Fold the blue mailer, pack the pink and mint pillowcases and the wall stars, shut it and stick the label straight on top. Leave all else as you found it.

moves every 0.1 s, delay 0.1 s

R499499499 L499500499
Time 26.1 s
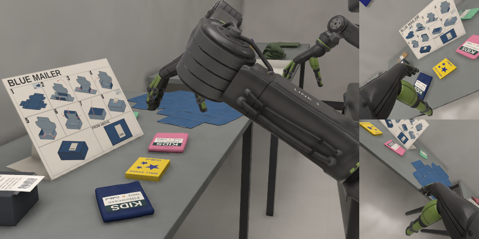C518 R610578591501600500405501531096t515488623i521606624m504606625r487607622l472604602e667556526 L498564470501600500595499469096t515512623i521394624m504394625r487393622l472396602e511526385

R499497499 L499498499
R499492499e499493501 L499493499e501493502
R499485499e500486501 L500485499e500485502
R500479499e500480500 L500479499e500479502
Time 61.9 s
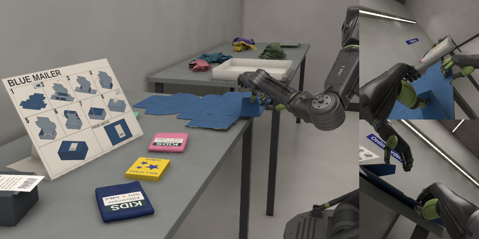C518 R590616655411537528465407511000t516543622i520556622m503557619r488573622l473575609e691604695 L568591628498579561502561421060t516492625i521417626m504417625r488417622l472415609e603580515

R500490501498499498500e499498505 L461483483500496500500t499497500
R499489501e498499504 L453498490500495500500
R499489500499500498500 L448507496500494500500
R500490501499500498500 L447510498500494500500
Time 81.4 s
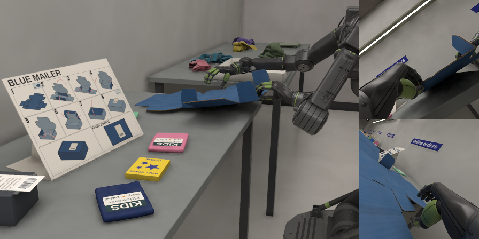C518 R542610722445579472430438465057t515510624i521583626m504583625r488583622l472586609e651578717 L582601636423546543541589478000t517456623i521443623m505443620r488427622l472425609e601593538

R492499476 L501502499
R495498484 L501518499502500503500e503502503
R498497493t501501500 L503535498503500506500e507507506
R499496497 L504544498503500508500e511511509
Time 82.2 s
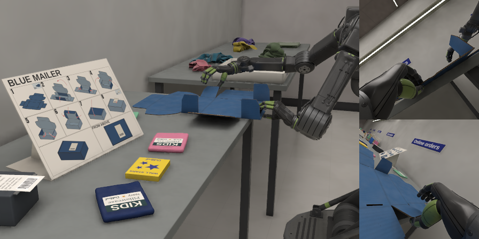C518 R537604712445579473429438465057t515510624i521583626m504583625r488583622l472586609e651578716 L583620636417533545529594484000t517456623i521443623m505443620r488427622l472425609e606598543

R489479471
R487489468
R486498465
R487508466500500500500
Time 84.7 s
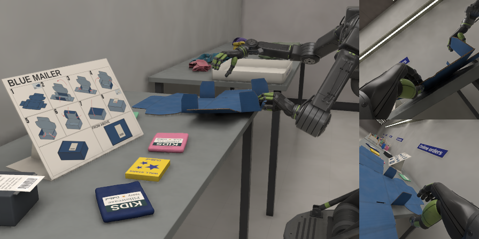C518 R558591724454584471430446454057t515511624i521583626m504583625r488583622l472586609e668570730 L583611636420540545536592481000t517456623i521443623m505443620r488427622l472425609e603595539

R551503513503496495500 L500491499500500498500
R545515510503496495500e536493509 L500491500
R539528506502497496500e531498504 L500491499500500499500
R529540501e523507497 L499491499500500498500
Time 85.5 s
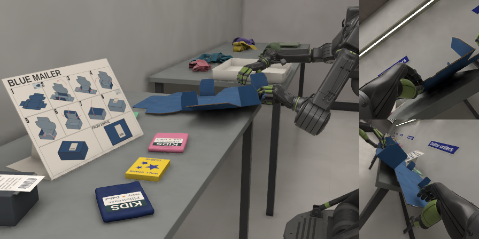C518 R586610726460587470430450448057t515511624i521583626m504583625r488583622l472586609e689573730 L583605636422544544539590480000t517456623i521443623m505443620r488427622l472425609e602594538

R494497477495500507500 L501502499
R496493485496500505500 L501514499501500503500
R499489492 L502528499502500506500e505506506
R499486495 L503534499503501506500e506508509
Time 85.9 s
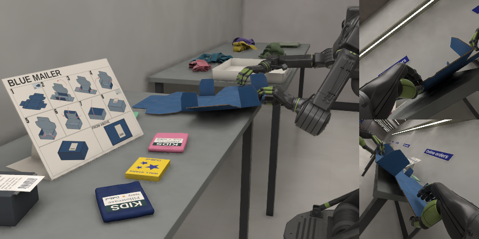C518 R583608718453581465435441452057t514510624i521583626m504583625r488583622l472586609e690577728 L583609636420541544537591481000t517456623i521443623m505443620r488427622l472425609e603596539

R499483495 L503533499503501506500e508509510
R497471489499497501500 L502521499
R495458480498495502500e496487508
R492455473499496502500e495485509
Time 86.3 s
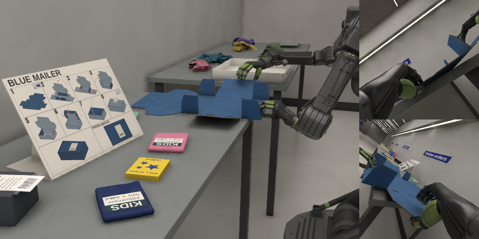C518 R582598714453580462437440451057t515510624i521583626m504583625r488583622l472586609e690573731 L583620636418533546529594484000t517456623i521443623m505443620r488427622l472425609e606598542

R490458468t500501501
R488463462
R487469461
R492482474t501503500
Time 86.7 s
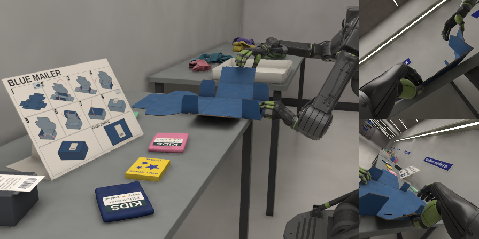C518 R577581700453579461439439449059t514509625i521583626m504583625r488583622l472586609e685568733 L583620636418533546529594484000t517456623i521443623m505443620r488427622l472425609e606598542

R497493490
hold
Rt501503500
R501500501 L500500499499500498500
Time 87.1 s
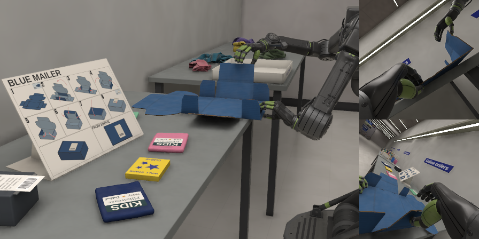C518 R576579696453579461439439449058t515510625i521583626m504583625r488583622l472586609e684568733 L583620636418534546530594484000t517456623i521443623m505443620r488427622l472425609e606598542

R504503509t501503499 L499496499497500492500
R507506518 L497491500495500486500
R509507523 L496488500494500483500
R509506524 L496487501494500483500
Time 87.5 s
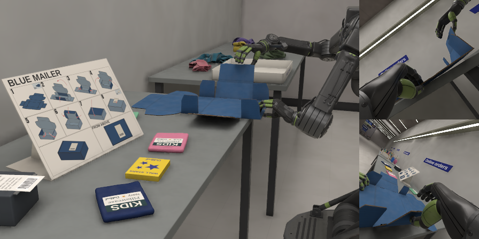C518 R578581702453579461439439450056t515512624i521583626m504583625r488583622l472586609e687569733 L583618636423547543542588479000t517456623i521443623m505443620r488427622l472425609e604596539

R509499523 L496487501494500483500e491492495
R508492520t500500501 L495488501494500483500e489491498
R503489514503498498500t500499500 L494488501494500482500t498489495e489492499
R498489507507496497500t500499500 L493489501494501482500t499484491e489493501
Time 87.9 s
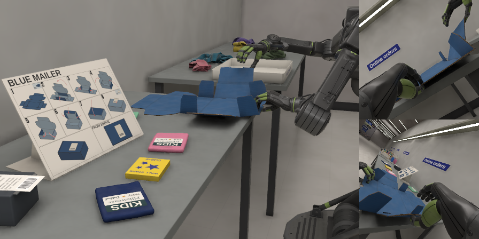C518 R581580711453579461439439449056t515512624i521583626m504583625r488583622l472586609e688566734 L581614636437568538562573472000t516457624i521443623m505442620r488427622l472425609e600593538

R495491500509495497500 L492489501494501482500t500480489e487492504
R493496495509495496500t500499500 L492490502494500482500t501473486i499508497e486491507
R492498493509495496500 L492491502494500482500t501472485m500508497
R492499493510495496500 L492491503493500481500i500507497
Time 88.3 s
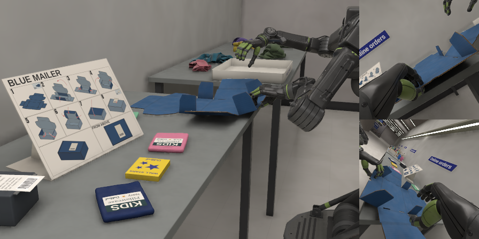C518 R579578712460586468441449438056t515511624i521583626m504583625r488583622l472586609e681563736 L578610637457585531578552466000t516460623i521446622m505444619r488427622l472425609e595589540

R492501492510495496500 L491492502493500481500
R492501492509495496500 L490493503494500482500
R492501491509494496500 L489494502494500482500
R492501491509494496500 L489494503494500482500
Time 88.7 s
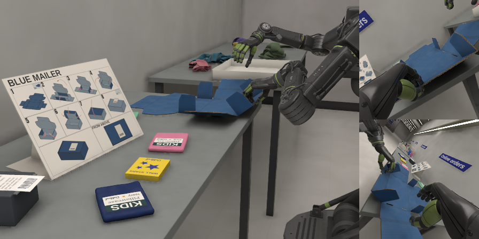C518 R576579709468592478443463427057t515511624i521583626m504583625r488583622l472586609e673561735 L575607639480595522588527462000t516459623i521445622m505444619r488427622l472425609e589585545

R492501491509495497500 L489495503494500482500e485487513
R492501491510495497500 L489495503494500482500
R492501491510495496500 L489496503494500482500
R492501491509495496500 L488497503494500482500
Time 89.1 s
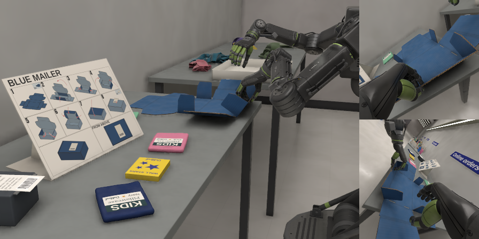C518 R572580707475596489448477418057t515511624i521583626m504583625r488583622l472586609e664559734 L571605640505599513592501461000t516459623i522445622m505444619r488427622l472425609e583580551

R492501491509494496500 L488498503494500482500
R492501491510494496500 L488498503494500482500
R492501491510495497500 L488499503494500482500
R493501491509495497500 L488501503494500483500
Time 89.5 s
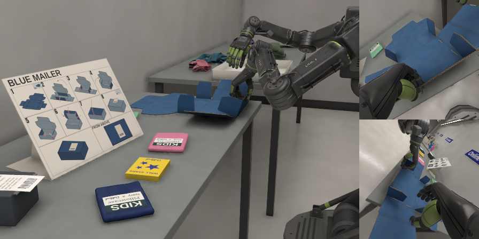C518 R568581704481598501454492411057t515511624i521583626m504583625r488583622l472586609e655556731 L567604642530595504588474461000t516459623i522445622m505444619r488427622l472425609e580576558

R496501494505497498500 L493501501496500489500
hold
hold
R501498499500500500500 L501501498500499500500
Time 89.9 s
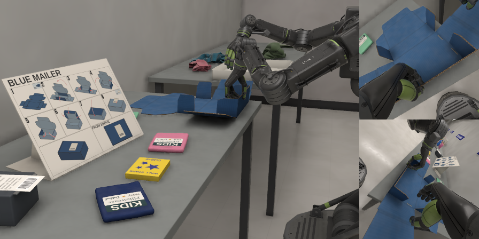C518 R567582703484598506457499409057t515511624i521583626m504583625r488583622l472586609e653555730 L564603643542591499584461463000t516459622i522445622m505444619r488427622l472425609e578575562

hold
hold
L502502498 B501500500
L504502497 B503499500
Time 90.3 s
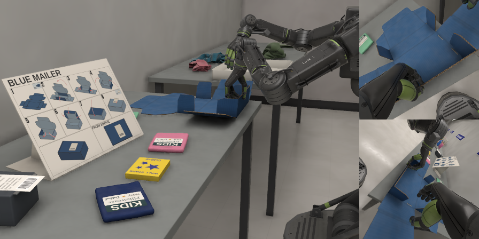C518 R567582703484598506457499410057t515511624i521583626m504583625r488583622l472586609e652555730 L564603643542591499584461463000t516459622i522445622m505444619r488427622l472425609e578575562

L506502496 B505499501
L507502496 B507499501
L509502495 B509498501
L511502494 B510498502
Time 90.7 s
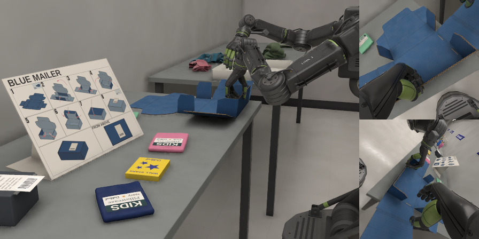C518 R565582704484598506458499409057t515511624i521583626m504583625r488583622l472586609e649555732 L564603643542591500584461463000t516459622i522445622m505444619r488427622l472425609e577576562

L512502494500500499500 B511498502
L514502493 B513498502
L515502492500501500500 B514497502
L515502492 B515497502
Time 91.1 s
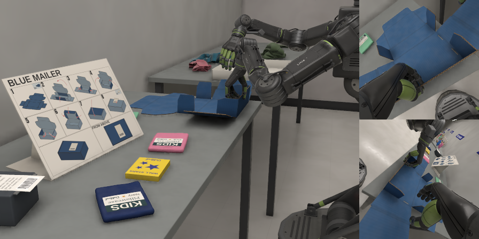C518 R560582706484598506458499409057t515511624i521583626m504583625r488583622l472586609e644555735 L565603643542591500584461463000t516459622i522445622m505444619r488427622l472425609e573577562

L516502491500500499500 B516497502
L516502491 B516497503
L516502492 B515497503
L516502492 B515497502
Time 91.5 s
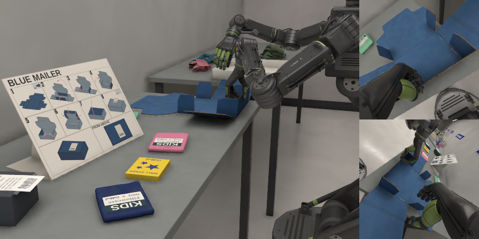C518 R553582709484598506459499409057t515511624i521583626m504583625r488583622l472586609e637555738 L564603643541591500585462463000t516459622i522445622m505444619r488427622l472425609e570579562

L516502491e502501492 B515497502
L515502492500501499500 B514497502
L514502493 B513497502
L513502493 B512498502
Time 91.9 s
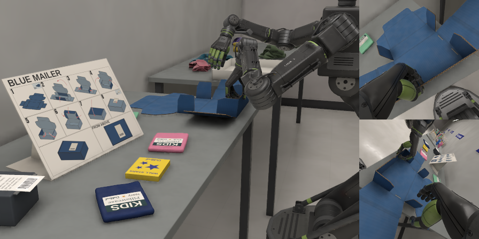C518 R547582712484598506459499409057t515511624i521583626m504583625r488583622l472586609e631555742 L564603643541591500584462463000t516459622i522445622m505444619r488427622l472425609e565579562

L512502494 B511498502
L510502495 B509498502
L509502495 B507498501
L507502496 B505499501
